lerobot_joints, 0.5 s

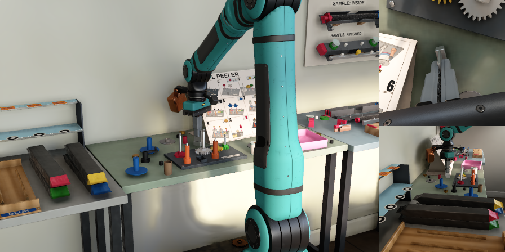R joints -12 2 121 0 57 -33, 603 113 49, 0 0 -100, -70 71 0, 2. Camera -1042 405 568, 95 -15 -28, -16 -99 -1
{"j1.pos": -11.8, "j2.pos": 2.4, "j3.pos": 121.0, "j4.pos": -0.2, "j5.pos": 56.8, "j6.pos": -32.7, "grip.pos": 2}

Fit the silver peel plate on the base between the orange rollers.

{"j1.pos": -16.0, "j2.pos": -1.7, "j3.pos": 122.6, "j4.pos": -0.2, "j5.pos": 59.0, "j6.pos": -22.3, "grip.pos": 0}
